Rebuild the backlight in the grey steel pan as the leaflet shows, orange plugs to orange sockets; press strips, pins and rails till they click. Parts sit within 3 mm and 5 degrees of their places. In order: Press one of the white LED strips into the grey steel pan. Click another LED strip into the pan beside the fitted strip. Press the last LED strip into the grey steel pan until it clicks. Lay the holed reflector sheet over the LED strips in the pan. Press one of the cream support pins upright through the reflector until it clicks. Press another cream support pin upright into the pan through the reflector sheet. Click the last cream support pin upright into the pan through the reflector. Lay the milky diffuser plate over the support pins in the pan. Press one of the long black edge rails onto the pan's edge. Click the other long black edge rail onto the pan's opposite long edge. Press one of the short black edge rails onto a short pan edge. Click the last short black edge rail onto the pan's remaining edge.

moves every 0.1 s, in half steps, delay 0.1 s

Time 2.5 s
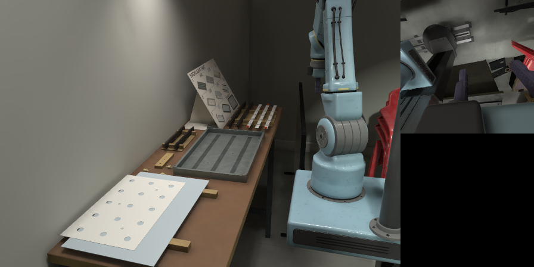C521 R615592595500600500531500595072e601500525

hold
B500495500
B500483500
B500468500
B500456500
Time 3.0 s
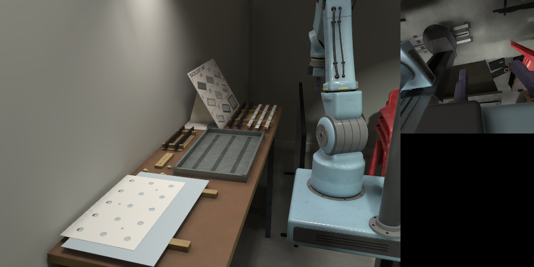C521 R617592599500600500531500595072e602500528

B500451500
B500453500
B500462500
B500477500
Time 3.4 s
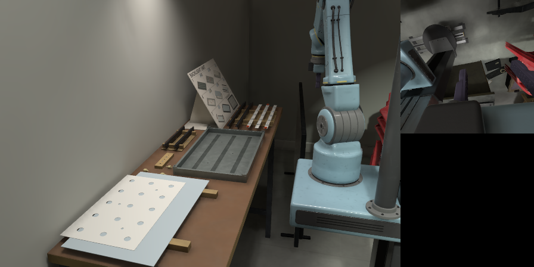C521 R623592619500600500531500595072e608500547

hold
hold
hold
hold
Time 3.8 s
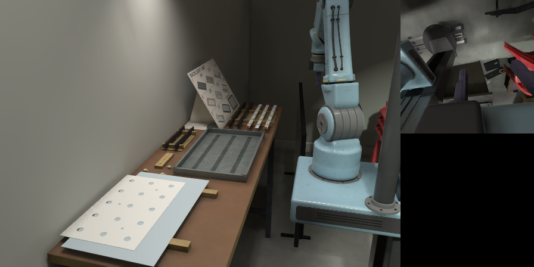C521 R624592621500600500531500595072e610500553

hold
hold
R486516521500518500460
R471532544500540500460
R460544562500554500460
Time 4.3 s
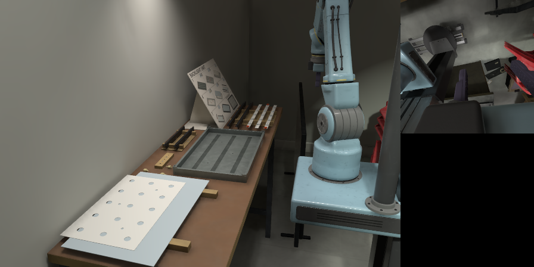C521 R623593623499600500536500593072e609500554

R455548572502562499460
R452552574502566499470
R450554576500566500500
R452554574500566500500
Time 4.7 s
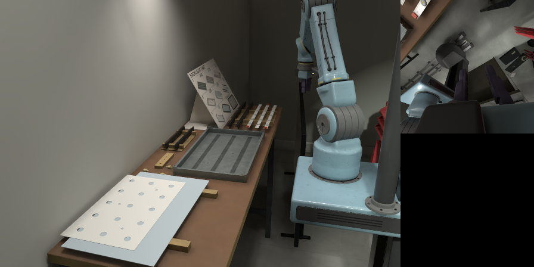C521 R614604638500600500574500568024e601508570

R452552574502566499500
R451552573503566500500
R452552574501566502500
R452554574500566500500
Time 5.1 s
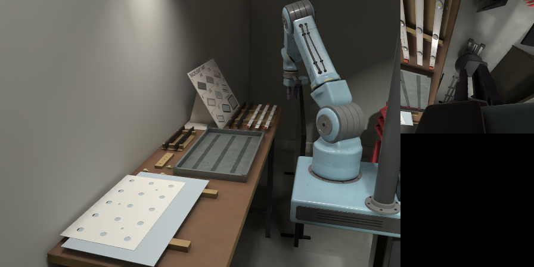C521 R603616654500600500597500524022e590522586

R452554572502564499500
R466548550503554500500
R483540529501542502500
R493522513500524500500
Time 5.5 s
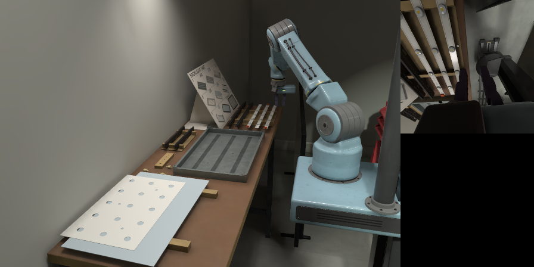C521 R593628669500600500597500477022e580538597

hold
hold
R502500499500500500500
R498504501
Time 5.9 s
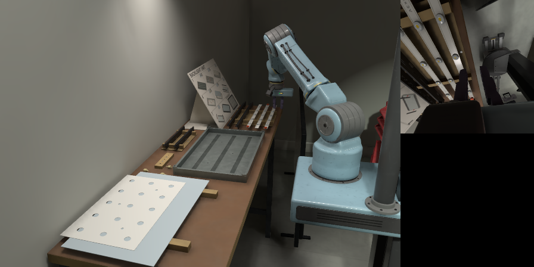C521 R592630670500600500594500467022e579541599

R484516512
R472530525500498500500
R468536528500496500500
R476536522
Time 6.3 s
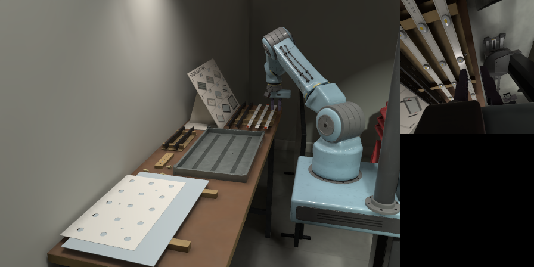C521 R589634673500600500594500467022e577546601

R488528510
R497522502
R502512499
R503504500
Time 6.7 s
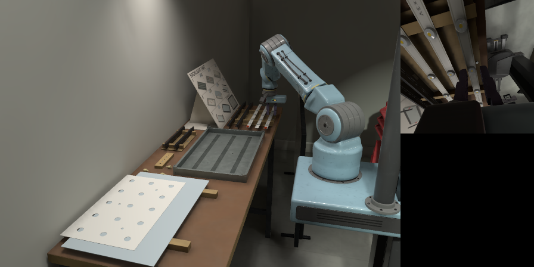C521 R586640676500600500595500468022e576551604

hold
R500498500500500500478
hold
R500500500
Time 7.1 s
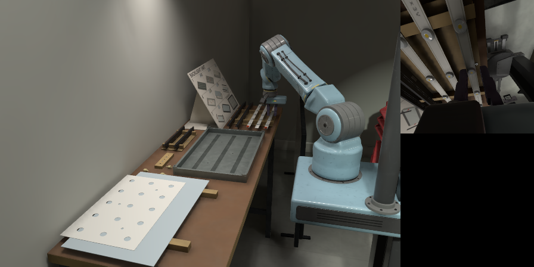C521 R586641676500600500595500468020e576551604

hold
hold
hold
R500496500
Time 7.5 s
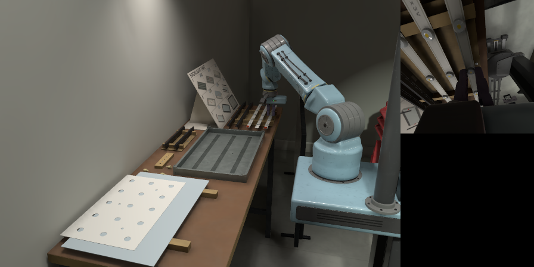C521 R586641676500600500595500468013e576551604

R499476496
R496456488
R482460461
R468478431e464446449
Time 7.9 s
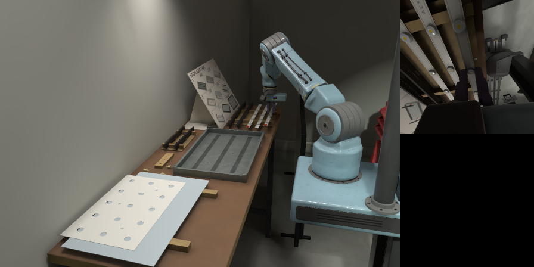C521 R586636675500600500595500468013e576548602

R457490411e458444438
R454496404500500500500e460446434
R454500401
R455500403
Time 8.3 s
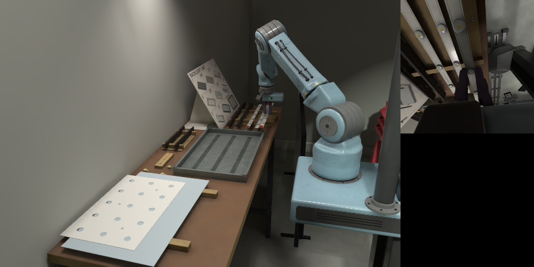C521 R577633657500600500595500468013e568536589

R454502404
R454500404
R453500402
R454500404
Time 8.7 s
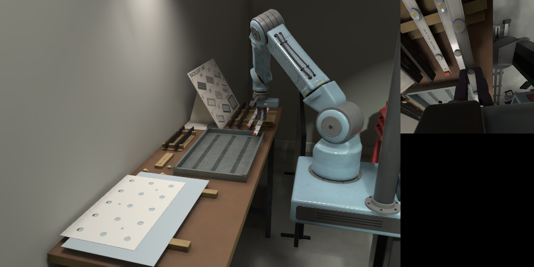C521 R567633635500600500595500468013e562526575

R453500402
R454500401498498501500
R455500403
R455500405500500500500
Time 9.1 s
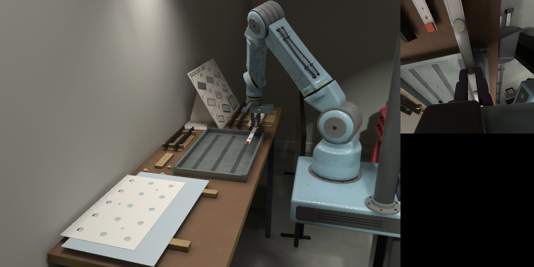C521 R557633613500600500595500469013e559519560

R453500402
R453502402
R455500405
R455502405e486490432
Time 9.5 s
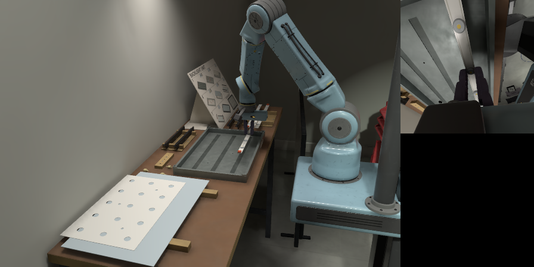C521 R547633592500600501595500468013e556515545

R464514426e483500453
R477526452e482510481
R489518480e489508496
R497504493e497502500
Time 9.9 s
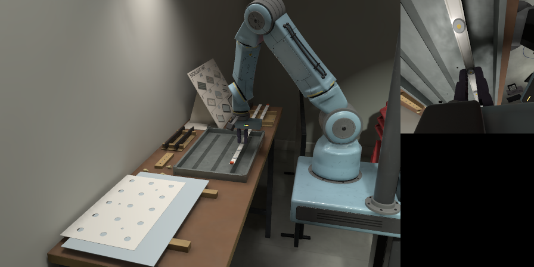C521 R539636576501600500595500468013e552515535

R500500500e501500502
Re501500502
hold
hold
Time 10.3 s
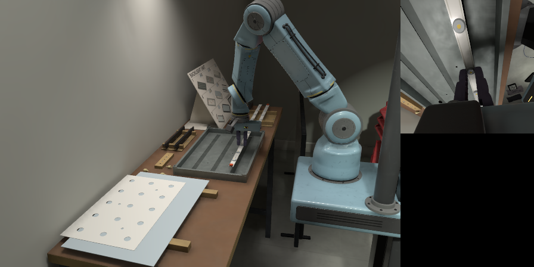C521 R539637575500600500595500469013e552515535

R498514491498500501500
R496530485
R497534490
R499532496
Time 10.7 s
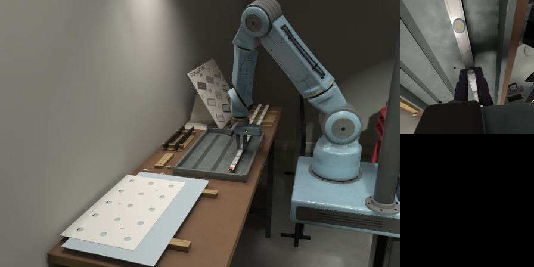C521 R539641573500600500595500469013e551516537

R500524500
R500514500
R500510503
R498514501
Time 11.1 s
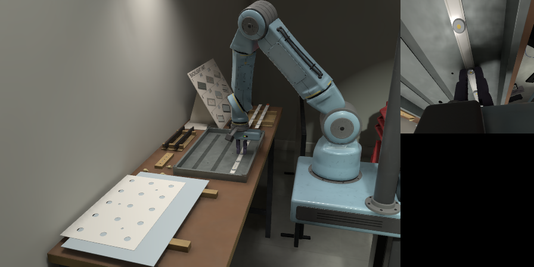C521 R539645573500600499595500468013e548519540

R498520501
R500524500
R500522503
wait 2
R500512500
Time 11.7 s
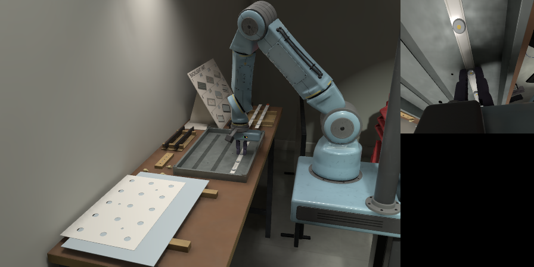C521 R539645573500600499595500468013e548520541

R500502500500500500510
R498500501500500500508
R498496501
R498476501
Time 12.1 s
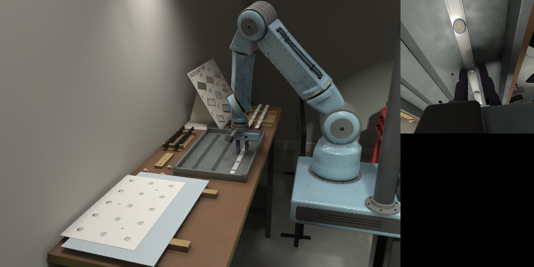C521 R538645573500600499595500468022e548520540

R499454506
R511448527
R524456555
R535472579
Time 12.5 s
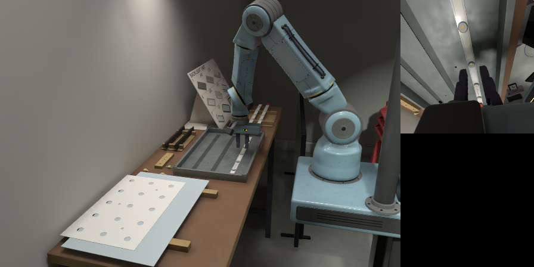C521 R539637575500600500595500468022e552515537

R542486594
R544494600
R544494600
R545494597
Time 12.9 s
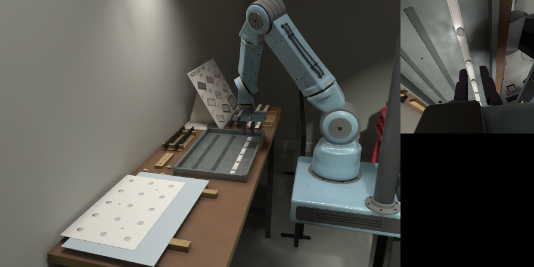C521 R548633595500600499595500468022e556516548

R545494597e507522561
R543492599
R544492600
R544494600
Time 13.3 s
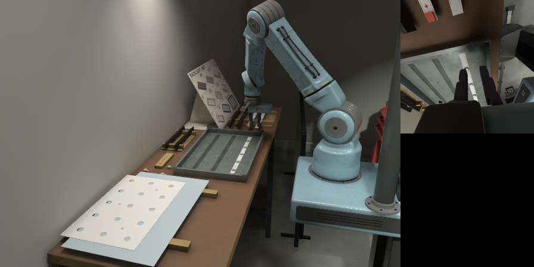C521 R557631617500600499595500468022e558520562

R543494599
R543494599
R544492600
R544492600
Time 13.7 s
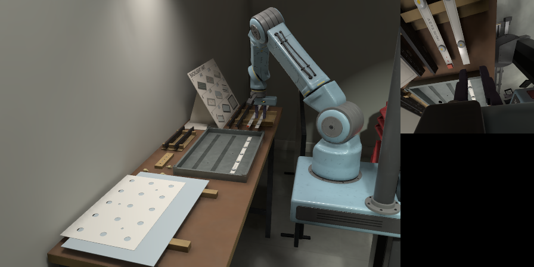C521 R567630639499600499595500468022e563527576

R543494599502500499500
R543494599
R542496597
R534506578
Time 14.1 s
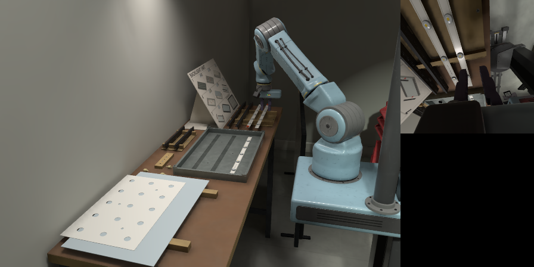C521 R576628661500600499595500469022e569536590

R524516552
R511514527
hold
hold
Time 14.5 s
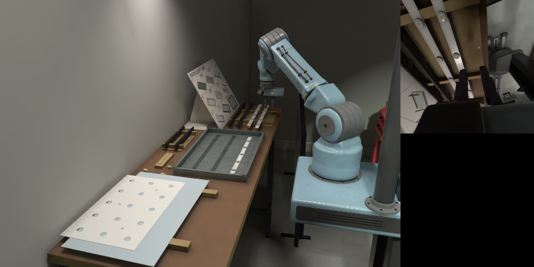C521 R582631674500600499595500468022e575545600

hold
R500500500500498500500
hold
R492508506
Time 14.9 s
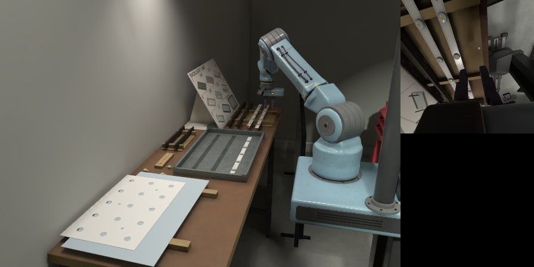C521 R582631673500600500595500469022e575545600

R477524519500502500500
R470536527
R473540524
R484532515
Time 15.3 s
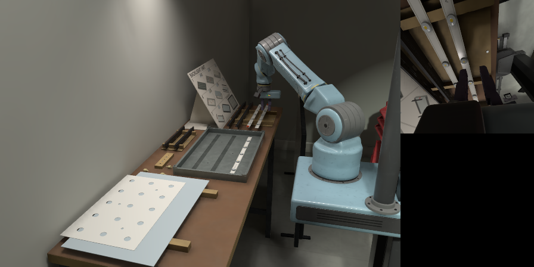C521 R578635677500600500595500469022e573551602

R495526507
R503516500
hold
R500502500502500499479
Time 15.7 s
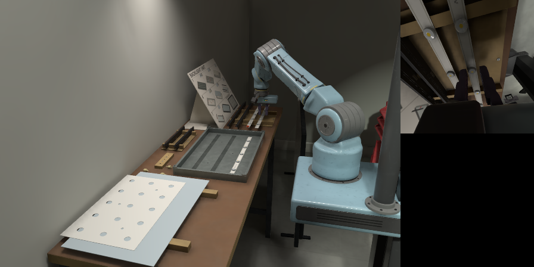C521 R576641679500600500595500468022e573556605

hold
hold
hold
hold
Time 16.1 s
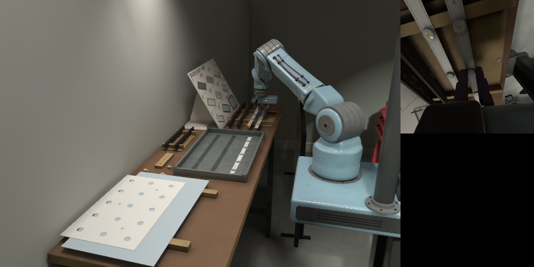C521 R576641679500600500595500468014e572556604

hold
R500486497
R502464490500498500500
R505458471500482500500
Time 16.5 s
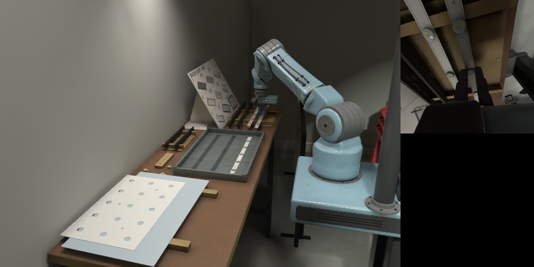C521 R576640679500600500595500468013e572555604

R508472440500454500500e499432460
R510490413498434501500
R511498399497426500500
R510500394499424498500
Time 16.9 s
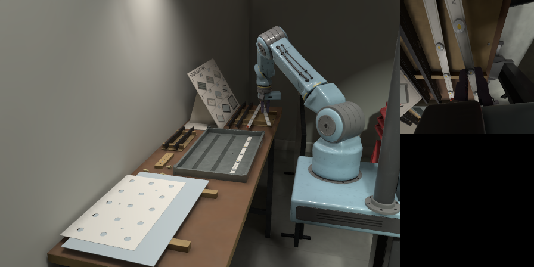C521 R578634666499600500600501499013e573541596

R507500390500420500500
R499500390500418500500
R489500393499418498500
R472502397499416498500
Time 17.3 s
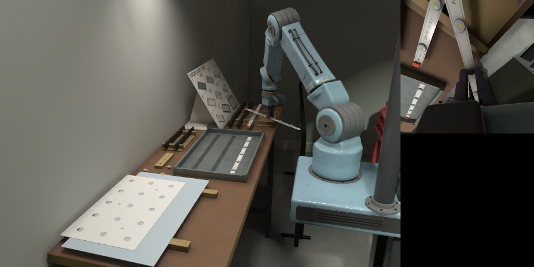C521 R579634643499600501583500556013e580525585

R457502398499414498500
R446500407499416498500
R434500414497418500500
R429500421498420501500
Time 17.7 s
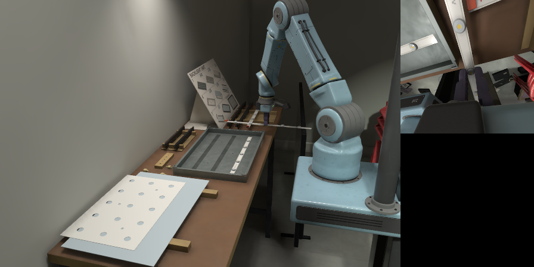C521 R570634621500600501532499595013e582516575

R424500425500422500500
R421500427500424500500
R420500428500424500500
R420500428500424500500
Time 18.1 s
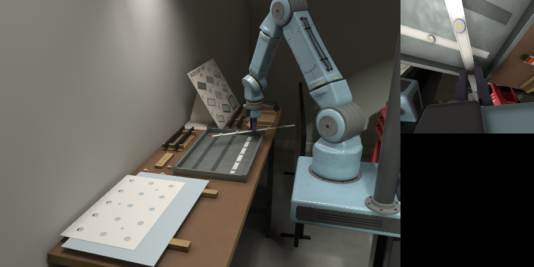C521 R554634603500600501472499596013e578513568

R418500427499424498500
R418500427499424498500
R421502427498424501500
R434508440498436501500
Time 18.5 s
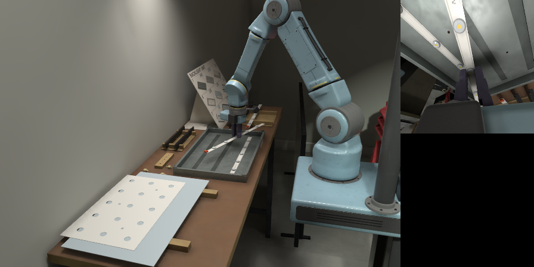C521 R536634587501600501423500564013e571513562

R453520458500456500500
R474522477500476500500
R491512492
hold
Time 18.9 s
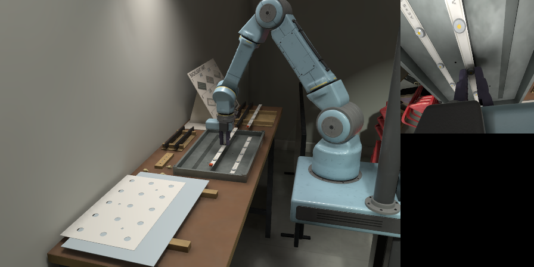C521 R525637577500600500405500532013e564516560

hold
R500500500
R500506500
R500518500
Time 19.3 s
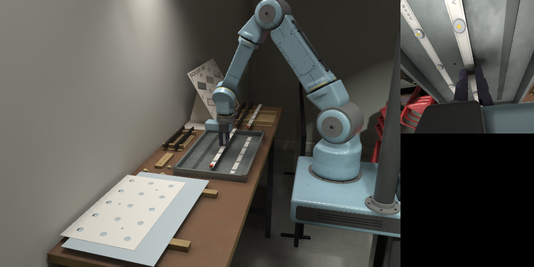C521 R525638577500600500405500532013e564516561

R499526498498500501500
R499528498
R500524500
R500518500
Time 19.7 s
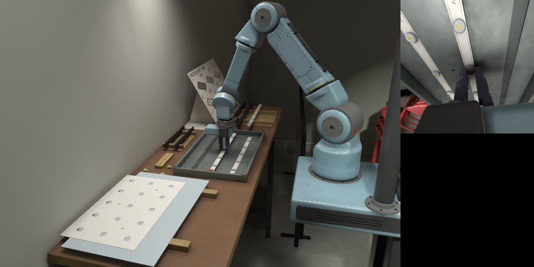C521 R525643577499600499405500532013e561519563

R499512498
R500510500
R500514500
R500522500
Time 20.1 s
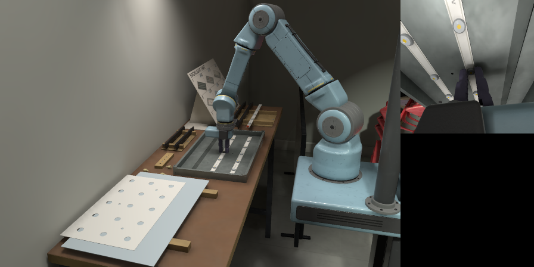C521 R525645577499600500405499532013e559520564

R500524500
R500524500
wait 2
R500512500
R502502499499500498510
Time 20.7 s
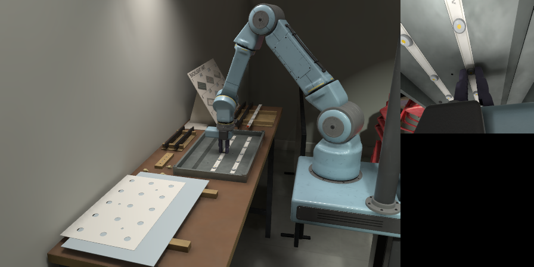C521 R525645577499600500405499532013e559521564

R502500499499500498508
R503496498
R502476499500500500500e512482486
R504454505
